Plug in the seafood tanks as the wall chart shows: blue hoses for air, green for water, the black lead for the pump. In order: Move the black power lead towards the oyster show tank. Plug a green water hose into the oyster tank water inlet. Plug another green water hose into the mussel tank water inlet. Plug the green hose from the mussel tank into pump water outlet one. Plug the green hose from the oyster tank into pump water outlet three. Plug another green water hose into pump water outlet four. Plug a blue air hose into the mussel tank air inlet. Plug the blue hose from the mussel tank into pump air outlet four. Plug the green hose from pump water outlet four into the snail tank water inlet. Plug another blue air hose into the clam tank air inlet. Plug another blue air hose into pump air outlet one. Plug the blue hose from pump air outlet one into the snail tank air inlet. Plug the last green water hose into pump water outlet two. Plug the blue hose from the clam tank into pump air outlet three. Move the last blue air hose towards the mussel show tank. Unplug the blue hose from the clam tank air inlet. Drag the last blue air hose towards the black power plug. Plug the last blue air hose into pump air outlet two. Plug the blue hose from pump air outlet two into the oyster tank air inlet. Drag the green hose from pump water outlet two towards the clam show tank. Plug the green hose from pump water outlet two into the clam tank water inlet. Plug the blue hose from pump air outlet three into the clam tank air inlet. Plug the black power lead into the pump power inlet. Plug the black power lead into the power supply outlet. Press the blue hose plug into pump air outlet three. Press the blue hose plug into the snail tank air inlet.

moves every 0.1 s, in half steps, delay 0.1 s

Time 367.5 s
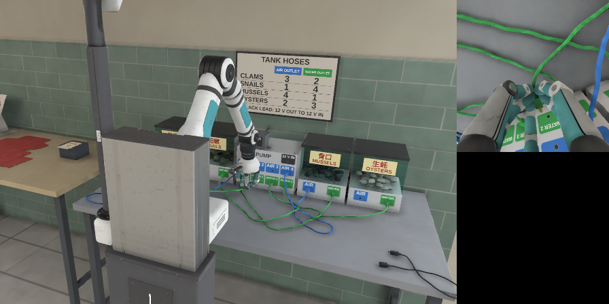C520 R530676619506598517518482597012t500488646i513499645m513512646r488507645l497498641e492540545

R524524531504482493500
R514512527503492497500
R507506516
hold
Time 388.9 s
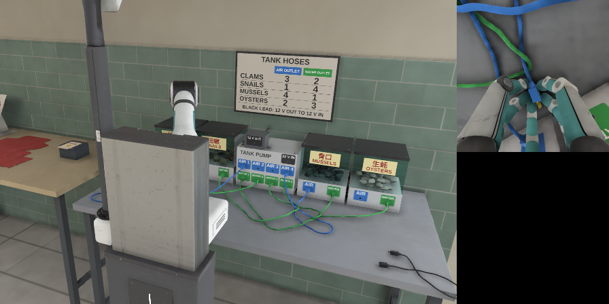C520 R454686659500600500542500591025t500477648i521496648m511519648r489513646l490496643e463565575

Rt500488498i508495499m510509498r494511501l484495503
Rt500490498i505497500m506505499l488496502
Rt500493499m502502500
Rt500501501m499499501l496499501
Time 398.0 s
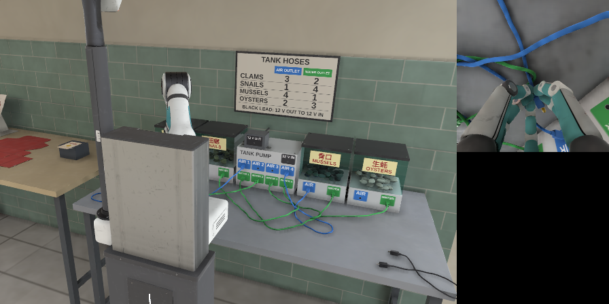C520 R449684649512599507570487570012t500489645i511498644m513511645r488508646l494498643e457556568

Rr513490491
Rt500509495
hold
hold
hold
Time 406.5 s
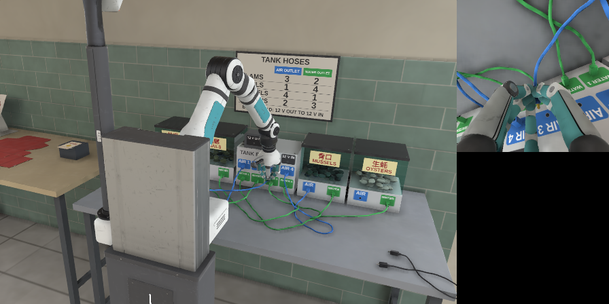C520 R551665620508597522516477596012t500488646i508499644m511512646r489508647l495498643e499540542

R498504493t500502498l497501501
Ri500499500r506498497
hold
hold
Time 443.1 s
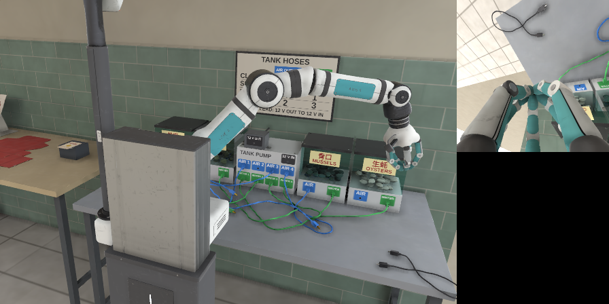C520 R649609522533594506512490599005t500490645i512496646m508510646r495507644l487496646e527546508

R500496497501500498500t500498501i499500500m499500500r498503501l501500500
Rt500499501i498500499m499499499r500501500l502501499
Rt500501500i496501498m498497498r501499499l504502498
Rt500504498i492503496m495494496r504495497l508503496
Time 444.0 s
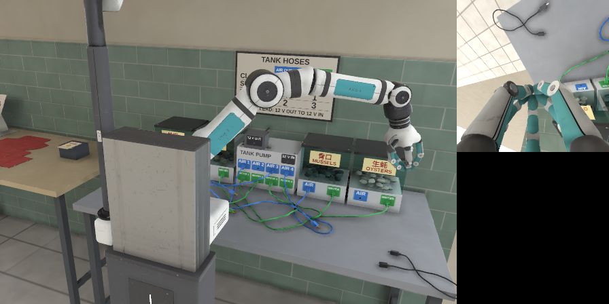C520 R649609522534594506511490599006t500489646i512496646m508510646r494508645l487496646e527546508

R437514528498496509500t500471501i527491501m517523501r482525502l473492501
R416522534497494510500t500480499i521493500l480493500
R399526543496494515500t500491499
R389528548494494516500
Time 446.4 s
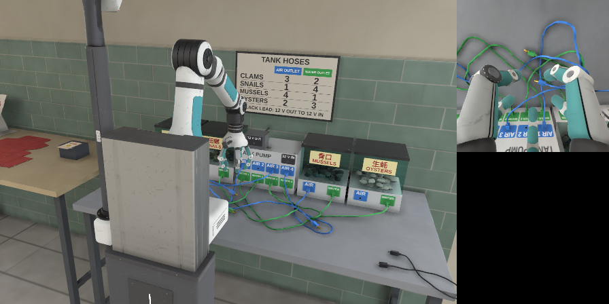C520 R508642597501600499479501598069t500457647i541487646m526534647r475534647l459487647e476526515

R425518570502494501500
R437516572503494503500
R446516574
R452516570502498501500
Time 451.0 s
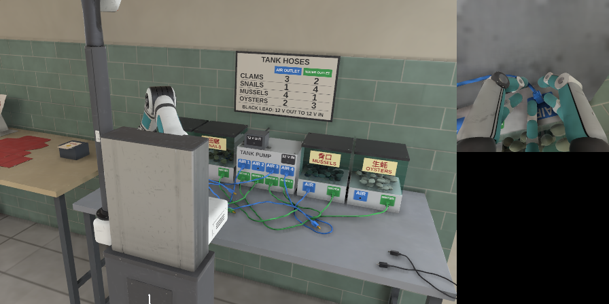C520 R420679681516590541506458590035t500473647i525492647m516522647r486517645l474492647e442570574

Rt500505500i489503500m496495500l511503500
Rt500500498i494502499m500501499r504496500l506502499
Rt500502498m498499498r504497499l504501499
Rt500516493i485505491m487485491r510488491l513504492
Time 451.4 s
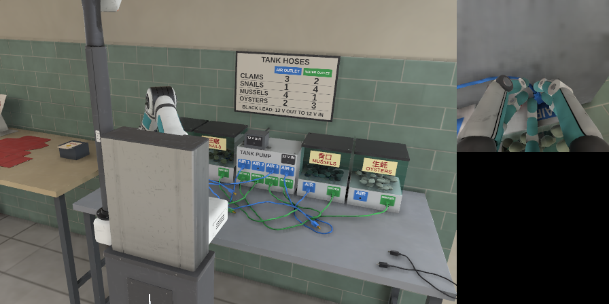C520 R420679681516590540506458591028t500476649i515495648m515518649r488514647l484495648e442570574

Rt500526488i473509481m479474481r518478481l524508482
Rt500531482i466511471m475468472r522473472l529510474
R504496501503500500500i469509474r522477475l522509480
Rm477475475l522508481
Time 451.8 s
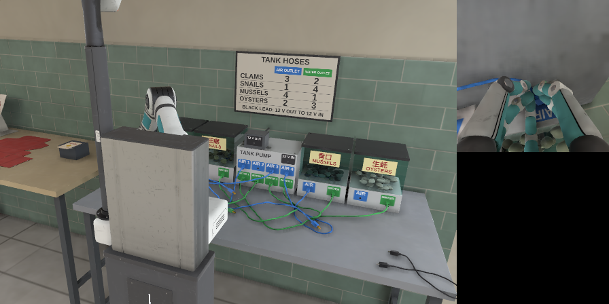C520 R420680681516590540505459591017t500481646i512498645m513511645r489508645l495498641e442570574

R504494501
hold
hold
R503494497
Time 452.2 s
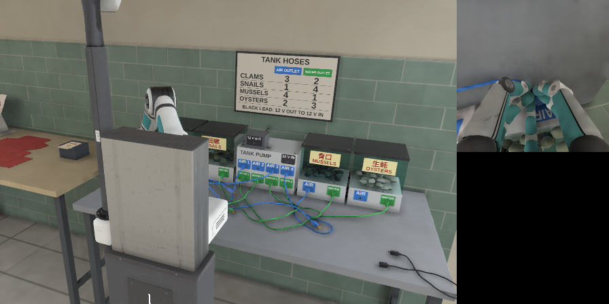C520 R420680681516590541505458591014t500483646i511498644m512509644r489507645l495498641e442570574

R501494493
R499494486
R495494481m480478477
R493496474
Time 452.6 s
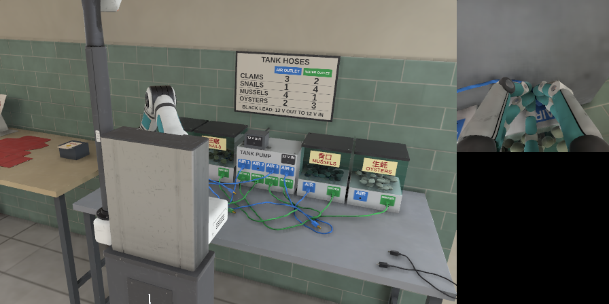C520 R419679680516590541506458590012t500484646i511499644m509509644r490507644l496499640e442569573

R493496468t500519487i473505480m484480482r518480480l517505486
R494496464t500519488
R497496466t500520487i472505479m484479481r518478479l518504485
R499496483t500519487i473505479m485481482r518480480l517505486
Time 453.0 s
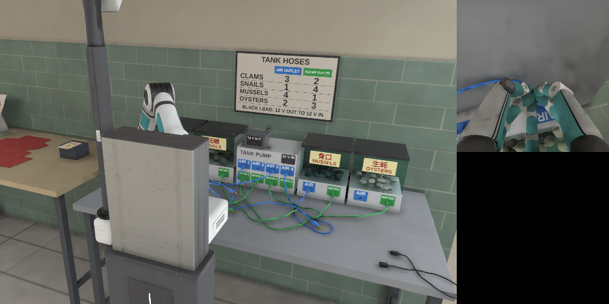C520 R418679675516590541505458590010t500485645i511500645m508509644r491508644l496499640e441566571

Rt500515491i479504486m489486488r514486487l511503492
Rt500510495i485502492m493492494r511491492l505502497
hold
Rt500511494i485502491m492491493l506502496
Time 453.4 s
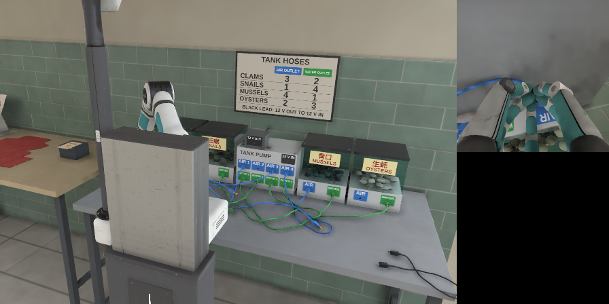C520 R418679673516590541505458590011t500484646i512499645m508509644r490508645l495499641e441565570

Rt500508496i489501494m494494496r509494495l503501499
Rt500505498i494499497m497498499r506498498l498499502
R501494493
R500492487499500502500i493500497m496497498r507497497l499500501
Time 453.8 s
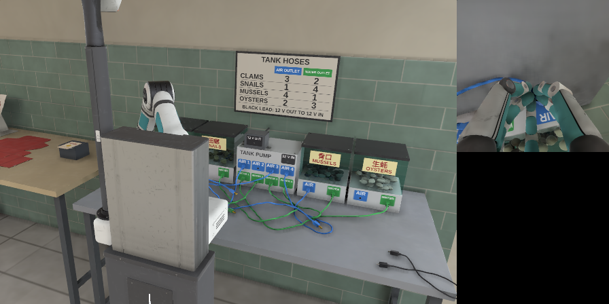C520 R418679673516590541505458590013t500484646i512498646m509510645r489509646l495498642e441565570

R501490477494496500500
R507490467490488499500t500505498m496496497r506496497
R516486459483474496500l500501500
R530486452476460491500r506495496
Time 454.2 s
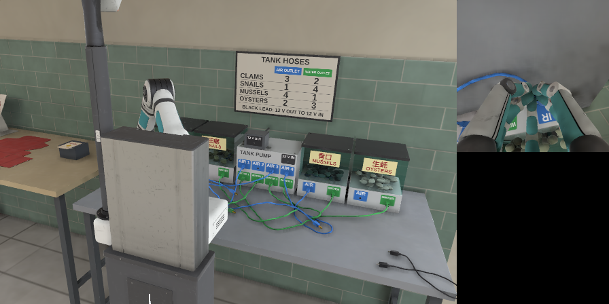C520 R418678668514591538502461592012t500485646i510498646m509511645r490510646l494498643e442561568

R541486451474450491500i494501497
R548488449470444493500
R551490449470440496500t500504498
R549490447471438497500i494502497m496495498r507495496l501501500
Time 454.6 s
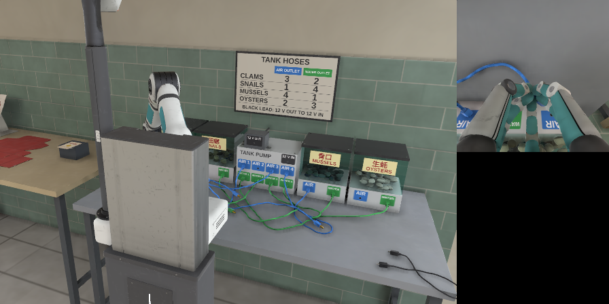C520 R426676658509597524466480592011t500486646i510497646m508510645r490509646l494498643e448555564

R548488449474438499500t500505498i492502496m495494497r508494496l502501499
R547490453475442502500t500505498i491503495m494493496r508492495l504502498
R539492462479452503500t500506497i491503495m494492495r509491494l505502498
R526494472487466503500t500499501i504499502m502502502r500501501l493498504
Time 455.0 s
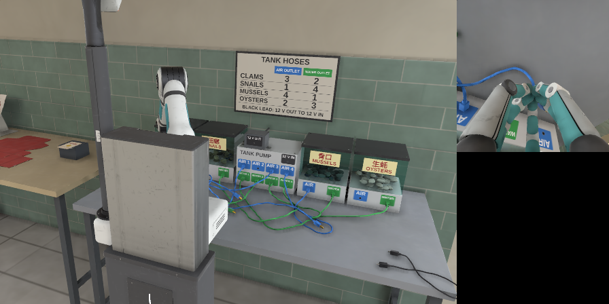C520 R436674646502600507429497570008t500487646i508497645m506509645r492509646l495498643e455551562

R514496483493482502500t500501500i499501500m500499500r502498499l497499502
Rt500510494i486505491m492489492r510487490l509503494
Rt500502499i502500500m500499500r501499499l496499502
Rt500501500
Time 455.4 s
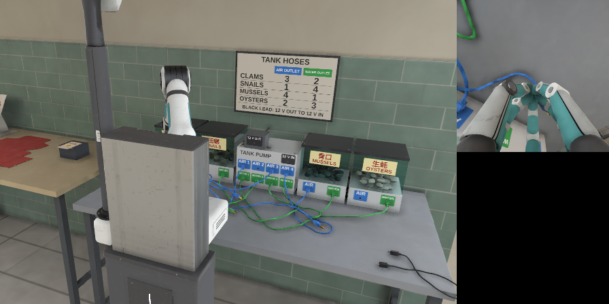C520 R439673642499600500418499558008t500487646i508497645m506509645r493509646l494498644e457550562

hold
Rt500502500
hold
hold
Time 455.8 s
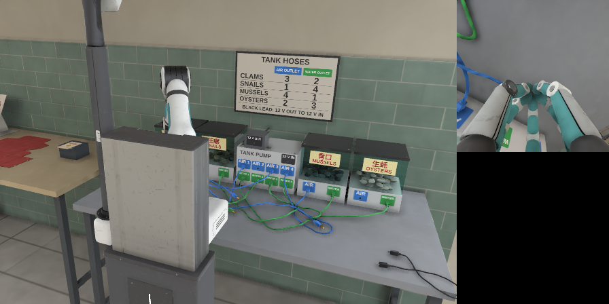C520 R439673643500600500418500558011t500486647i511496646m507510646r492511647l491497645e457550562

R506486492500504500500t500499499i503499500m501502500r499501499l496499501
R516474487500510500500t500495499i506498500m503505500r497504500l492498501
R525458479500520500500t500492499i509497500m505507500r495507500l490497501
R534446471500528500500t500490500i511496500m507509500r493509500l489496500
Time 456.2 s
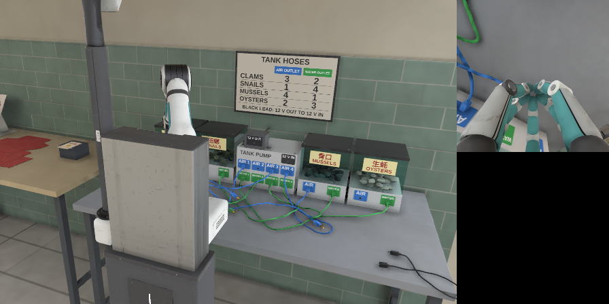C520 R441671642500600500420500561013t500485647i514496646m508512646r492512646l487496646e458548560

R547444466500532500500t500490500i510497500m507509500r494509500l490496500
R558450462500536500500
R570466460500538500500
R580478457498538499500r499501500
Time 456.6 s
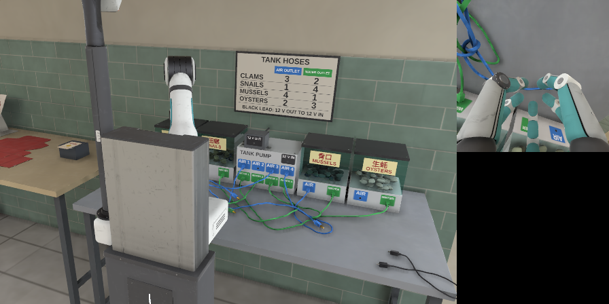C520 R450660635500600501437499578037t500473646i525492646m516522646r485521646l475492646e463540551

R587488455498538499500
R587490455500536500500l499500500
R581492456500532500500
R573492459498524499500
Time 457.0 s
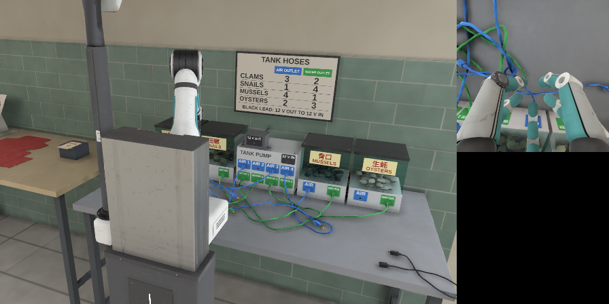C520 R468657626500600501462499592040t500472646i526492646m517523646r484522646l474491646e470535542

R556494471498514499500
R535496483500508500500
R516498490
R507498495
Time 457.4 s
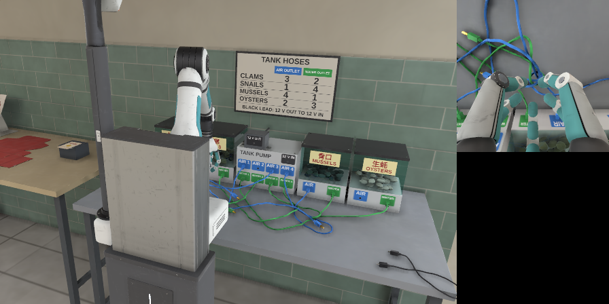C520 R480656619499600500474499597040t500472646i526492646m517523646r484522646l473491646e473533537

R503498497
hold
R501498496
R507500488
R518502476
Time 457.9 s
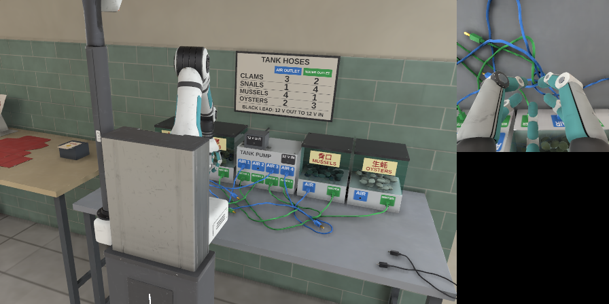C520 R481656619500600500474500597040t500472646i526492646m517523646r484522646l473491646e474532537

R532504459
R543504445
R550506437498500499500
R547506440
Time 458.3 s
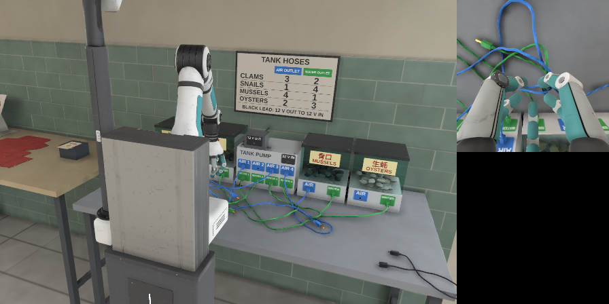C520 R487657611499600500474499597040t500472646i526492646m517523646r484522646l473491646e475531532

R536506454
R523504470
R511500483
hold
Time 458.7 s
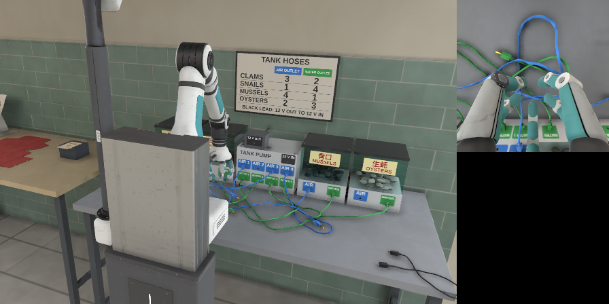C520 R495659601500600500474500597040t500472646i526492646m517523646r484522646l473491646e476529527

hold
hold
R496508492
R492520485
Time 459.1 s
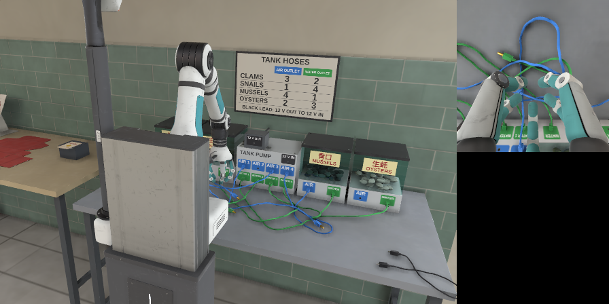C520 R495659600500600500474500597040t500472646i526492646m517523646r484522646l473491646e476529526

R486534476
R485542472
R488544477
R493540486
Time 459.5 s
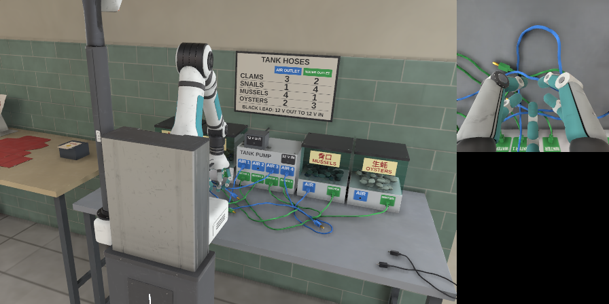C520 R492667596500600500474500597040t500472646i526492646m517523646r484522646l473491646e476529528

R498536493
R500532497
R501524498
R501516498
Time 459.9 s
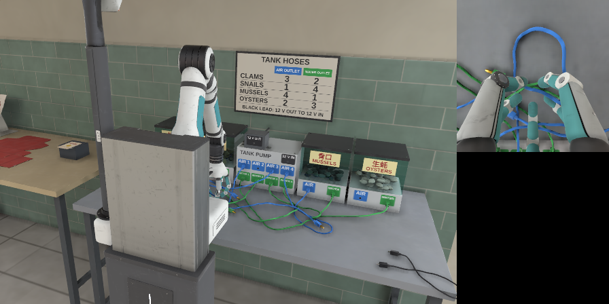C520 R491675595500600500474500597040t500472646i526492646m517523646r484522646l473491646e477531534

R503508497
hold
hold
Rt500501500m500499500r501499500l501500500
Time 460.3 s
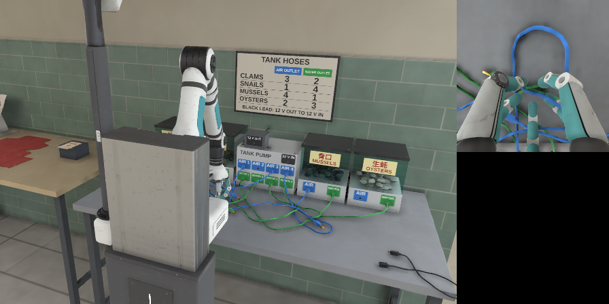C520 R492677595500600500474500597040t500472646i526492646m517523646r484522646l473491646e478532536

Rt500504500i496501500m498497500r502496500l504501500
hold
Rt500504500m497497500r503496500l504502500
Rt500504500i496501500m497496500r503496500l504502500
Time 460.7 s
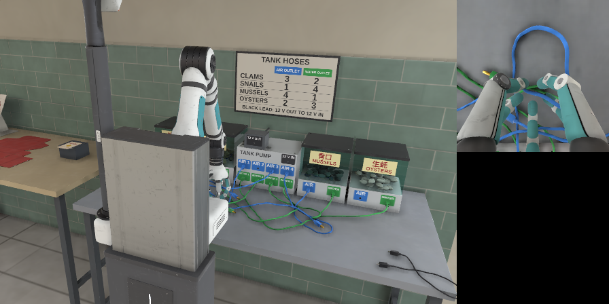C520 R492677595500600500474500597033t500476646i523493646m515521646r486519646l476492646e478532536

Rt500504500r503496500l504502500
Rt500504500i496501500m497496500r503496500l505501500
Rt500505500i496501500m497496500r503496500l505501500
Rt500505500i496501500m497496500r503496500l505501500
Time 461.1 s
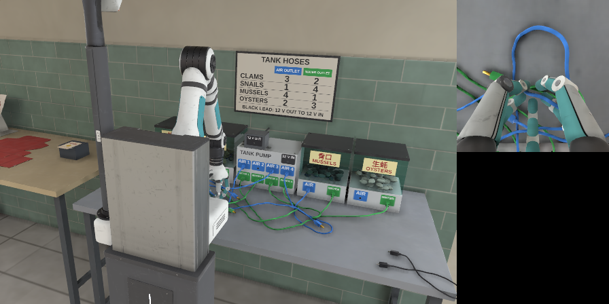C520 R492677595500600500474500597023t500480646i520494646m512517647r489515647l481494647e478532536

Rt500505500i496501500m497496500r503496500l505502500
Rt500505500i496502500m497496500r503496500l505502500
Rt500506500i496502500m497496500r503496500l506502499
Rt500506500i496502500m497495500r504495500l507501499
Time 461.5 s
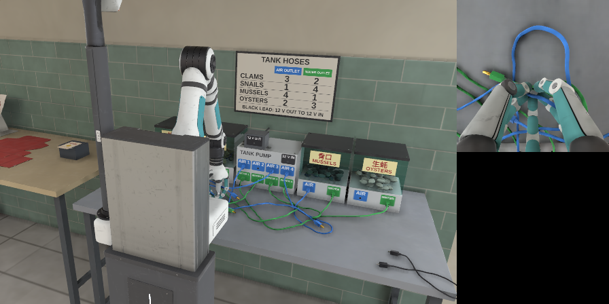C520 R492677595500600500474500597013t500485647i515495647m509512647r492510647l484496648e478532536

Rt500507499i495501500m497495500r504495500l508501499
Rt500508498i495501500m496495499r505494501l509501498
Rt500509498i495502500m495494501r505493500l508500499
Rt500509498i494502500m494493501r505492499l505499498
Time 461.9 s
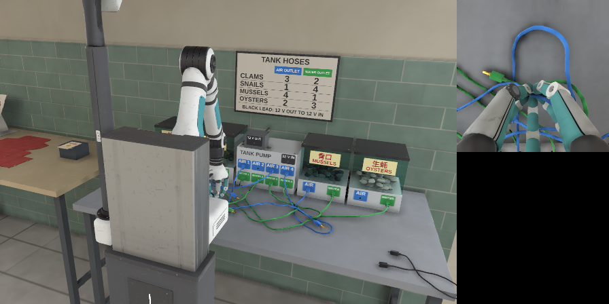C520 R492677595500600500474500597006t500488649i511496648m507509648r495508650l486498649e478532536

Rt500504497i492503501m493491498r505493497l505499497
Ri491503500r505493496
Ri490503498
Rt500507497m494493496r504497498l508500496
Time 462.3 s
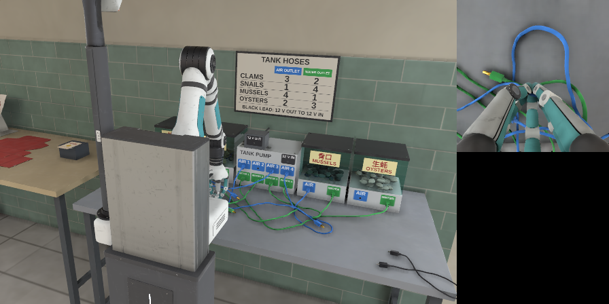C520 R492677595500600500474500597003t500487649i509495652m507508652r496503650l485497650e478532536

Rt500516492i481508488m487483489r511488491l519505489
Rt500524486i471511478m480473479r518478482l530508480
Rt500528482i465513471m476467471r523472474l536510473
Rt500527482
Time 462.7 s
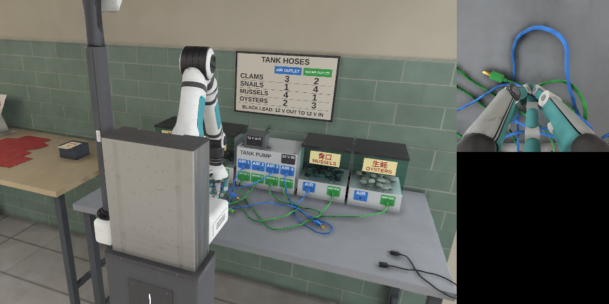C520 R492677595500600500474500597000t500489649i506496650m506507651r497501648l488497648e478532536

Ri467513473l532509475
hold
Rm477469471r520474475
hold
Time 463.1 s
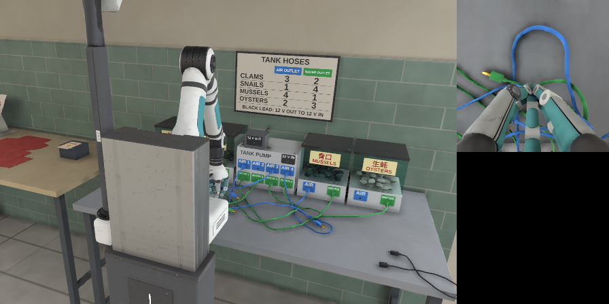C520 R492677595500600500474500597000t500489649i507496650m506507651r498501648l489497648e478532536

R500496497
R498492496
R495486493
R492476488
R486466483
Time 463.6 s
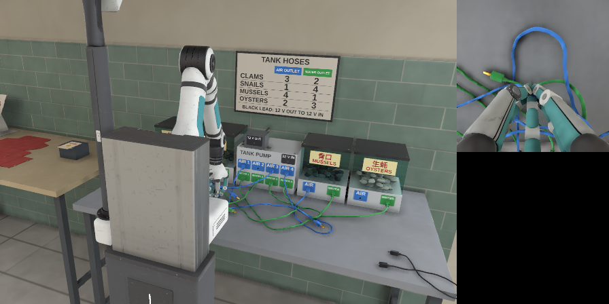C520 R491675594500600500474500597000t500489649i507496650m505507651r498501648l489497648e477532534

R474458481500504500500
R461454481500510500500
R446454483500518500500
R432456485500524500500
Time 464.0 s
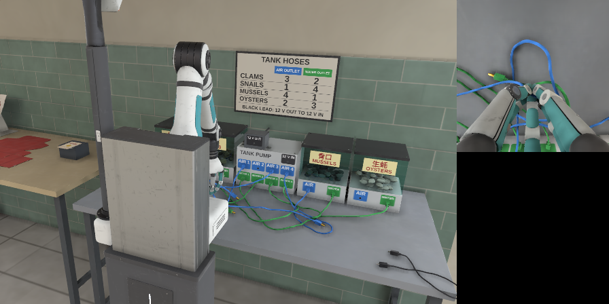C520 R485667591501600500478500598000t500489649i507496650m505507651r498501648l489497648e474528524

R421460491502528501500
R416464497500532503500
R415468507500536503500
R416472516500538503500
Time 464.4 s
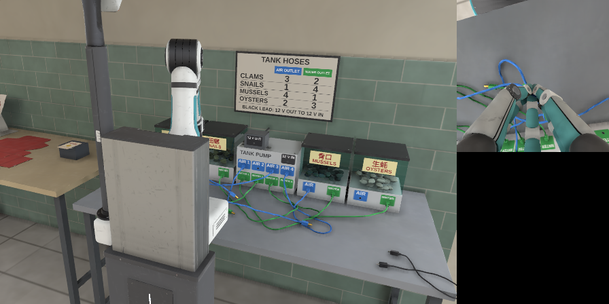C520 R468658589501600500499500600000t500489649i507496650m505507651r498501648l489497648e470526515

R417476522500540503500
R420478524499538502500
R424480525500534503500
R428482526502532501500
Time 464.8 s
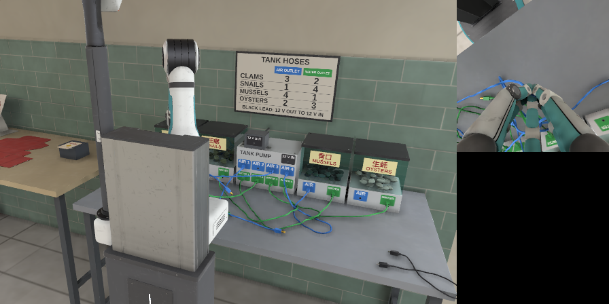C520 R450653594501600500528500596000t500489649i507496650m505507651r498501648l488498648e467527517

R434484526502526501500
R440484525502520501500
R444486523502518501500
R445486525502516501500
